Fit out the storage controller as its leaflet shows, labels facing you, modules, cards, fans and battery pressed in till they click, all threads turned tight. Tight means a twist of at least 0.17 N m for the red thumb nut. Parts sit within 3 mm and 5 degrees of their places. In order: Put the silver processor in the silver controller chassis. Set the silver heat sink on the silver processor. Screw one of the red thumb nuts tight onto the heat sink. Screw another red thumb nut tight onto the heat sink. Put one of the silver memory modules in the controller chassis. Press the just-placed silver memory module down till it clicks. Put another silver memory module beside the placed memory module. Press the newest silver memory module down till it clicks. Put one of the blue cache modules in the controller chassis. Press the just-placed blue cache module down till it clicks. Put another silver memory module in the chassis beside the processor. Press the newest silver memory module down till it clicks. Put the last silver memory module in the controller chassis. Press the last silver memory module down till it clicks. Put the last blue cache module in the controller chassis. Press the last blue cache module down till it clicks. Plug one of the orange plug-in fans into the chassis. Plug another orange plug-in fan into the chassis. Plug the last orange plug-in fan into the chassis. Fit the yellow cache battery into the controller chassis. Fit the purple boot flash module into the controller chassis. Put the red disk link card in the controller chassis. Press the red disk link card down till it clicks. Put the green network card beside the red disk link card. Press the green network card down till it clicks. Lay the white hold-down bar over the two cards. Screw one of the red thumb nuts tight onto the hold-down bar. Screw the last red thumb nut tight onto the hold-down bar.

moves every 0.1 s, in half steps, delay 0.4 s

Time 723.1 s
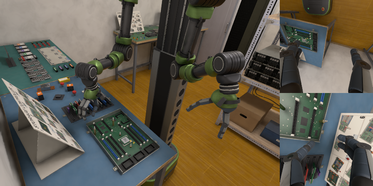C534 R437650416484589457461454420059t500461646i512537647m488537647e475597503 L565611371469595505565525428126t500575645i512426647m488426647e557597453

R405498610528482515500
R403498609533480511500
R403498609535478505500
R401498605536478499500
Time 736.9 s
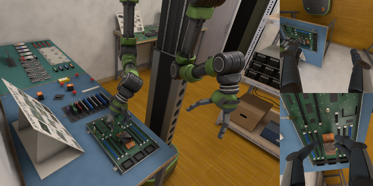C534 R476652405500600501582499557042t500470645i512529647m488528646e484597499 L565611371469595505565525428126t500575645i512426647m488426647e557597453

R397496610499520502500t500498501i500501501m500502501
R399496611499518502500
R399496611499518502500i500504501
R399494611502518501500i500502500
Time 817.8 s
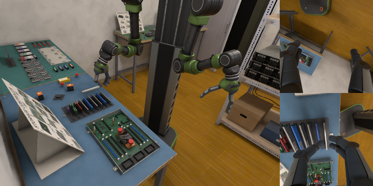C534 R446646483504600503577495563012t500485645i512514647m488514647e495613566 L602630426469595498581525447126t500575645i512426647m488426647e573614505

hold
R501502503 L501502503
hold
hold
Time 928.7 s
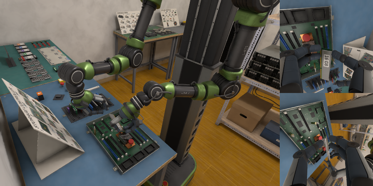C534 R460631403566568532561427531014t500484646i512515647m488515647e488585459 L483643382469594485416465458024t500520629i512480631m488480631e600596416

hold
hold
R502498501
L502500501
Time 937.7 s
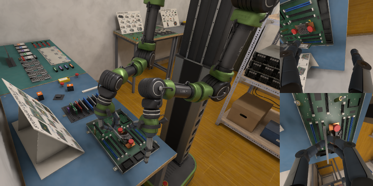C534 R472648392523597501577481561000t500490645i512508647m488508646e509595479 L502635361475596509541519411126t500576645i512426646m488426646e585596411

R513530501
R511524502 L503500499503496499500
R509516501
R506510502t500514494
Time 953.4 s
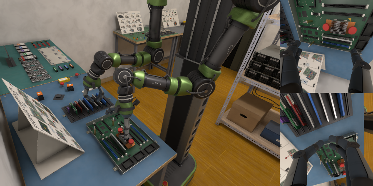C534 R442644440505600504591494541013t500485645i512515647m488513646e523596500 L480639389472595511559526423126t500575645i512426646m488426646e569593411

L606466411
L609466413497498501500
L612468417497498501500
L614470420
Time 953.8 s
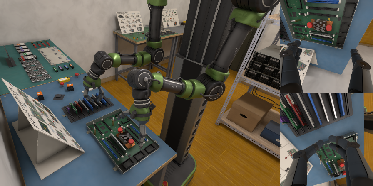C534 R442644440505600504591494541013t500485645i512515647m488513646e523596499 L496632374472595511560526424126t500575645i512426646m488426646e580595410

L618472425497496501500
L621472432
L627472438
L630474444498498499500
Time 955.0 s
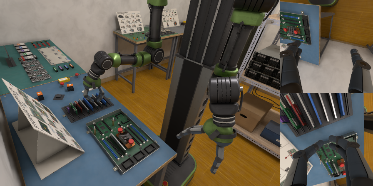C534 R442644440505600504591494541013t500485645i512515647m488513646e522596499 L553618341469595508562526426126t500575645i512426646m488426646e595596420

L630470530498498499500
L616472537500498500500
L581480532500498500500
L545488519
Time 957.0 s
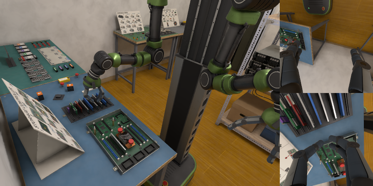C534 R442644440505600504591494541013t500485645i512515647m488513646e522596500 L596609346468595506564526427126t500575645i512426646m488426646e590595429

B480442502
B480443502
B481447501
B483453501
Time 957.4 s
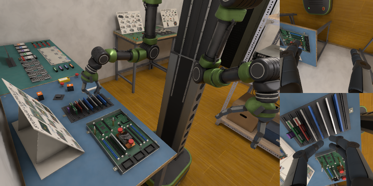C534 R435644457505600504591494541013t500485645i512515647m488513646e516596514 L589609364468595506564526427126t500575645i512426646m488426646e583595444

B486462501
B491474501
B496487501
hold
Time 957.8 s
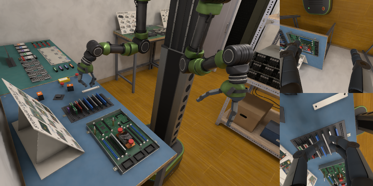C534 R423644480505600504591494542013t500485645i512515647m488513646e504596537 L578609388469595505564525428126t500575645i512426646m488426646e573595467

hold
hold
hold
hold
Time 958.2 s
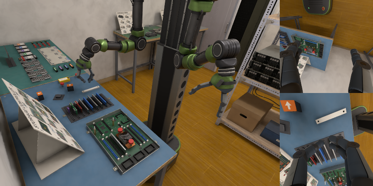C534 R419644490505600503591494542013t500485645i512515647m488513646e498596549 L574608398469595505565525428126t500575645i512426646m488426646e567595479

B500500500
R500506504 L500504504
R500518500e500518500 L501520498e500518500
R502534497e500536500 L502538497e500536500
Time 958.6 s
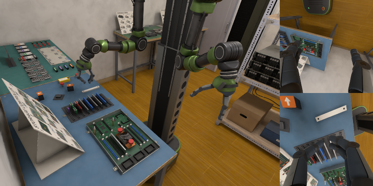C534 R419644488505600504591494542013t500485645i512515647m488513646e498596549 L575609395468595506564526428126t500575645i512426646m488426646e567595479

R503546499e500550500 L503546499e501550498
R502544501e500550500 L501542503e499550497
R501530503e500534500 L501528503e501534498
hold
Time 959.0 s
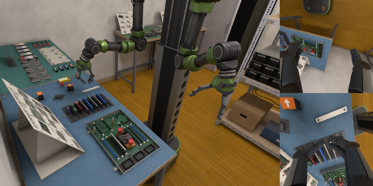C534 R419646489505600504591494542013t500485645i512515647m488513646e498596549 L574611396468595505564526428126t500575645i512426646m488426646e567596479

hold
hold
hold
hold
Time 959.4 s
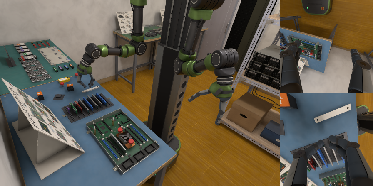C534 R419652488505600504591494542013t500485645i512515647m488513646e498604549 L574617396468595505564526428126t500575645i512426646m488426646e567603479

R529492473500488500500 L471488486500502500500
R556486445498476499500 L438480471
R578490421498466499500 L407490453501504498500
R583502417498464499500 L390510442501504498500
R566528437498470499500 L380528439501504498500
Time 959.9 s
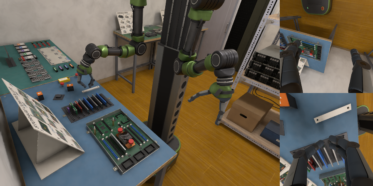C534 R419652488505600504591494542013t500485645i512515647m488513646e498604549 L575618396468595505564526428126t500575645i512426646m488426646e567604479

R541546462498478499500 L377536439501504498500
R520542484 L377540439501504498500
R508526495 L377540439500504500500
R502510501498498499500 L376540438500506500500
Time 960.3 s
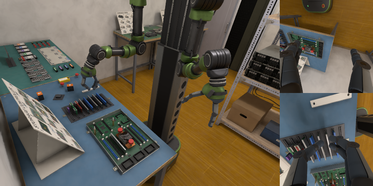C534 R429651478504600504583494555013t500485645i512515647m488513646e498604550 L563616390470595507564525427126t500575645i512426646m488426646e570605472

L377540439
R501500503 L376540438500504500500
L377540439501504498500
L377540439501504498500
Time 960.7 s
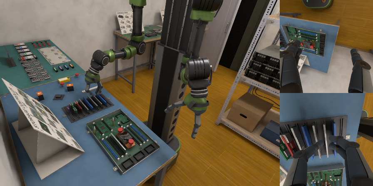C534 R434657473504600504578494563013t500485645i512515647m488513646e498604551 L543623379471595508562525426126t500575645i512426646m488426646e569605461

L377540439500504500500
L384538441500504500500
L394534447500504500500
L426522463
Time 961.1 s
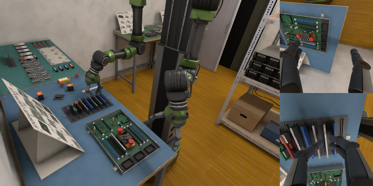C534 R434658473504600504577494563013t500485645i512515647m488513646e498604551 L523630368472596510560525424126t500575645i512426646m488426646e562603449

L460512482
hold
hold
hold
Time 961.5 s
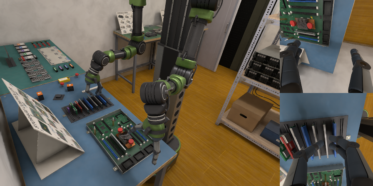C534 R434658473504600504577494563013t500485645i512515647m488513646e498604551 L504636358473596512559526423126t500575645i512426646m488426646e553599437

hold
R502508501t500499500m500502500
R502516501
R501524503m500501500
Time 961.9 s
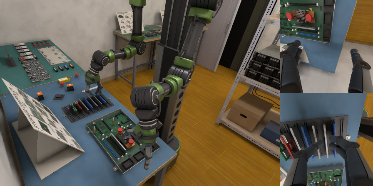C534 R434658473504600504577494563013t500485645i512515647m488513646e498604551 L499638355473596512558526423126t500575645i512426646m488426646e550597434

R501526503
R501524503
R502520501t500503500i500496500m500496500
R502512501t500504500i500495500
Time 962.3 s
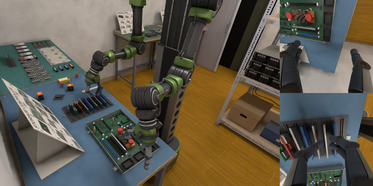C534 R434659473504600504577494563014t500484645i512515647m488515646e498604551 L499638355473596511558526423126t500575645i512426646m488426646e550597434

R502508501t500504500i500495500m500495500
Rt500504500i500495500m500495500
R501502503t500504500i500495500m500495500
Rt500502500i500495500m500495500
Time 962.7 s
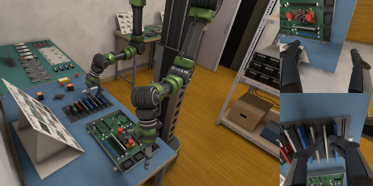C534 R434663473505600504577494563013t500484645i512514647m488514646e498604551 L499638355473596511558526423126t500575645i512426646m488426646e550597434

Rt500501500i500499500m500499500
Rt500511495i500491496m500492496
Rt500521488i500484491m500484492
R500486500t500528482i500478487m500479488
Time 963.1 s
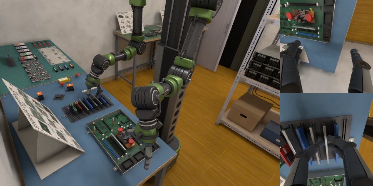C534 R435664473504600504577494563004t500488645i512509647m488509647e498604551 L499638355473596511558526423126t500575645i512426646m488426646e550597434

R500462500t500526484
R509438482498500499500i500478488m500479488
R520426453497500498500
R534432420
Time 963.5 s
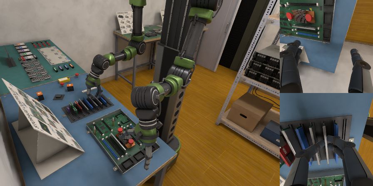C534 R435664473504600504577494563001t500490645i512507647m488508646e498604551 L499638355473596511558526423126t500575645i512426646m488426646e550597434

R544452393498500496500
R552474377496500495500
R557488368497500493500
R559492365496500495500
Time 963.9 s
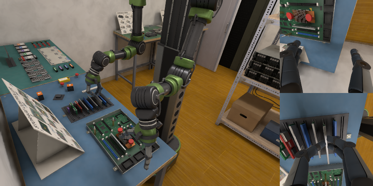C534 R436657471505600503577494563000t500491644i512507646m488508646e497604550 L499638355473596511558526423126t500575645i512426646m488426646e550597434

R559494365496500495500
R559494365496500495500
R558494366496500495500
R558494366496500495500
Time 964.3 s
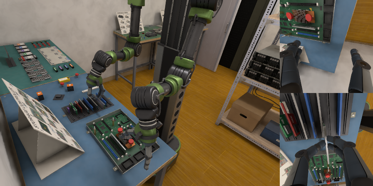C534 R443651452507600502577493563000t500491644i512507646m488508646e490605540 L499638355473596511558526423126t500575645i512426646m488426646e550597434

R558494366496500495500
R556494365496500495500
R556494365496500495500
R555500367494500494500
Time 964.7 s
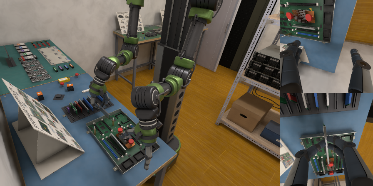C534 R453650430509600500577492563000t500491644i512507646m488508646e486603524 L499638355473596511558526423126t500575645i512426646m488426646e550597434

R556510370
R547528392495500497500
R532548430
R519552467497500498500t500524486m500478488
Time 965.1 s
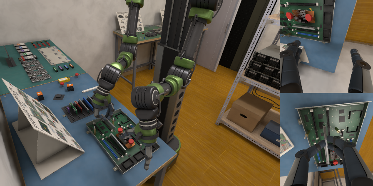C534 R462650408512599499577491563000t500491644i512507646m488508646e485597505 L499638355473596511558526423126t500575645i512426646m488426646e550597434

R506536490
hold
R501504503
hold
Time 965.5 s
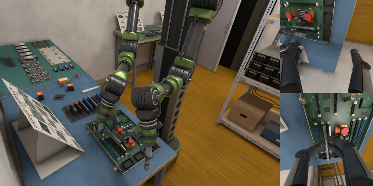C534 R471654389514599498577490564000t500491644i512507646m488508646e486587488 L499638355473596511558526423126t500575645i512426646m488426646e550597434

R501500503
hold
hold
R498502503500500496500
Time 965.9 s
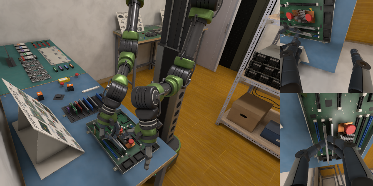C534 R471658388515599497577491564000t500491644i512507646m488508646e486585486 L499638355473596511558526423126t500575645i512426646m488426646e550597434

R495506504503500492500
R496512502503500492500
R498516503503498495500
R501518503
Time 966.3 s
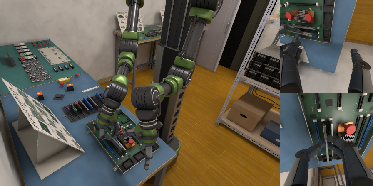C534 R472659388515599497577491564000t500491644i512507646m488508646e486585485 L499638355473596512558526423126t500575645i512426646m488426646e550597434

R501516503
R501516503
R500516504
hold
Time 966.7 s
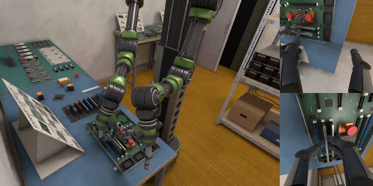C534 R471661388519598498576487564000t500491644i512507646m488508646e485584484 L499638355473596511558526423126t500575645i512426646m488426646e550597434

hold
hold
hold
R501506503t500512495i500488495m500488495
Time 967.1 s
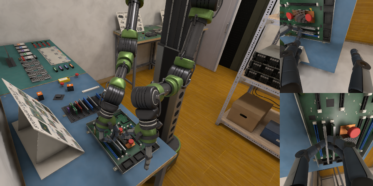C534 R471663388519598499576486564000t500491644i512507646m488508646e484582483 L499638355473596511558526423126t500575645i512426646m488426646e550597434

R501502503t500499500i500499500m500499500
R501500503t500498500i500501500m500501500
R501498503t500497500i500502500m500503500
R501496503i500503500
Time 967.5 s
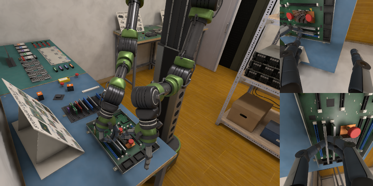C534 R471663388519598499576486564000t500491644i512508646m488508646e484582482 L499638356473596511558526423126t500575645i512426646m488426646e550597434

R501494503i500502500
Ri500502500
Rt500501500
hold
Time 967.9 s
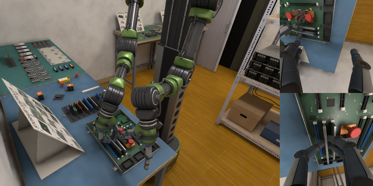C534 R471663387519598499576486564004t500488644i512509646m488510646e484582482 L499638355473596511558526423126t500575645i512426646m488426646e550597434

hold
R499498502
hold
R500482504
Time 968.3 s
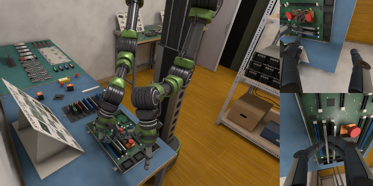C534 R471663387519598499575486564007t500488644i512511646m488511646e484583483 L499638355473596511558526423126t500575645i512426646m488426646e550597434

R498456506
R492438528501500503500t500499500i500501500m500501500 L487504520
R480434565t500498500i500503500m500503500 L463514552
R468448603501500506500t500497501 L438524584
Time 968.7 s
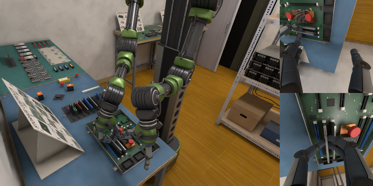C534 R471663387519598499575486564006t500488644i512511646m488511646e484582482 L499638355473596512558526423126t500575645i512426646m488426646e550597434

R461466629501500506500t500497501m500503500 L420530605
R456480640503500507500 L414534614
R456490645 L411536614
R456494645504500505500t500499500i500501500 L413538615
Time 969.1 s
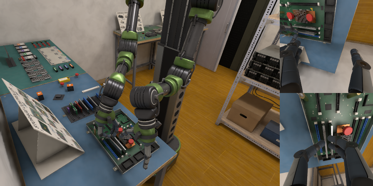C534 R469655390518598499576487564008t500488644i512512646m488512646e484587488 L497639357473596511558526423126t500575645i512426646m488426646e550598435

R456494645504500505500 L411536614
R456494645503500507500 L415536612
R456494645503500507500 L421534606
R457494643503500507500 L439526585
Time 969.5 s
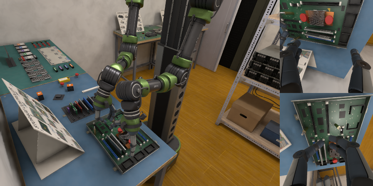C534 R462651411515599499576489564013t500485645i512514646m488515646e485598508 L483644374473596511558525423126t500575645i512426646m488426646e548600443

R457494643503500507500 L463514552
R456494640503500507500
R456494640503500507500
R458500639503500507500
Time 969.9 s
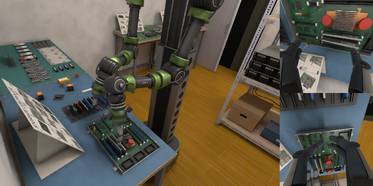C534 R455650434512599500577491564014t500484645i512515646m488515646e487603527 L469650392473596511558525423126t500575645i512426646m488426646e545600448

R459512637503500507500
R468530615503500507500
R479550579
R489552543 L502500501
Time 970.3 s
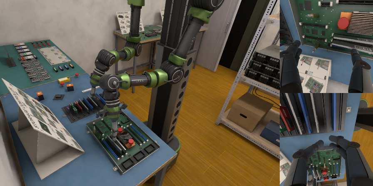C534 R447649457508600501577493564014t500484645i512515646m488515646e492605545 L464652398473596511558525423126t500575645i512426646m488426646e543600449

R495538518
hold
hold
hold
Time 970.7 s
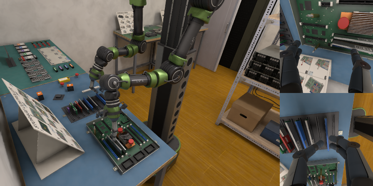C534 R441653476505600502577494564014t500484645i512515646m488515646e501603556 L464652398473596511558526423126t500575645i512426646m488426646e543600449

hold
R506508502502502501500 L502510501
R507518500 L503520499
R507526500 L503526499
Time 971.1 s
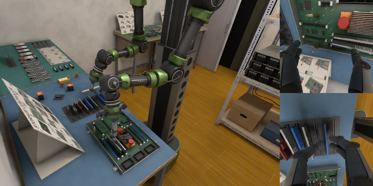C534 R440658478505600503577494564014t500484645i512515646m488515646e502603557 L464653398473596511558526423126t500575645i512426646m488426646e543600449

R504528500 L503526499
R502524501499500502500 L503528502502502501500
R502520501t500503500i500497500m500496500 L505534503
R501514498i500496500 L506540502
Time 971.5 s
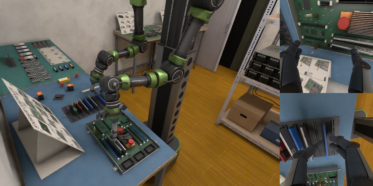C534 R440660478504600504577494563014t500484645i512515646m488515646e502603557 L464654398473596511558526423126t500575645i512426646m488426646e543600449

Rt500504500i500496500m500496500 L506542502
R500504496t500504500i500496500m500495500 Lt500498501
Ri500496500m500495500
Rt500504500i500496500 L509534501
